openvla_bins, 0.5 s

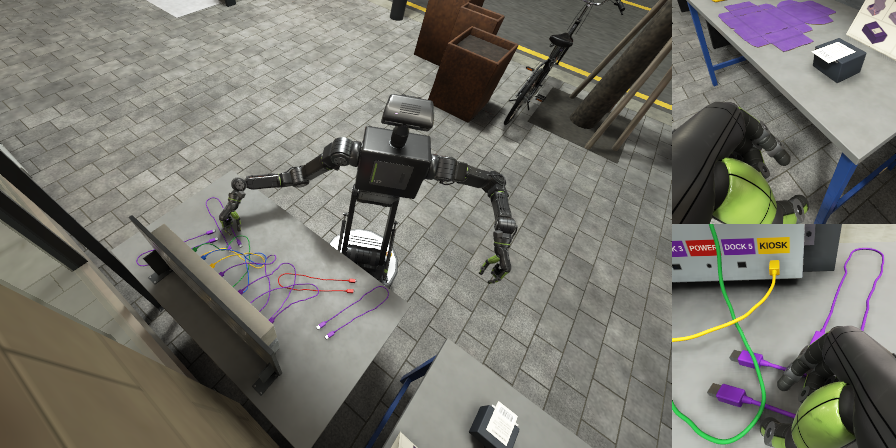R -488 33 1487, 26 88 38, -84 41 -36, 16, tips 15 25 124, 15 69 125, 6 43 74, -10 41 66, -21 39 59. L 622 218 1282, -55 70 44, -55 -71 44, 18, tips 15 -24 124, 15 -70 125, 7 -43 74, -10 -41 66, -21 -39 59. Base. Camera 1310, 8 -56 -82

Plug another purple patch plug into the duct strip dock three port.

137 150 124 128 129 129 0 128 131 127 128 125 127 128 128 128 128 128 128 128 128 128 128 128 128 128 128 128 47 128 128 128 128 128 128 128 128 128 128 128 128 128 128 128 128 128 128
